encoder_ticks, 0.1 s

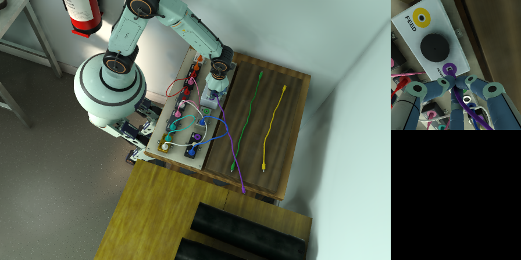R joints -3 2 119 0 47 58, 371 20 900, 1 1 -100, 57 -82 0, 3, tips 0 -10 147, 7 4 146, -8 7 147. Torso joints 156. Base. Camera 440 -784 2196, -7 43 -90, 95 31 8
2016,2076,3397,2045,2585,2710,3,0,-10,147,7,4,146,-8,7,147,156,0,0,2048

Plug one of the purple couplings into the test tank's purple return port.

2020,2080,3403,2046,2576,2707,0,0,-1,143,7,4,146,-3,-4,142,156,0,0,2048
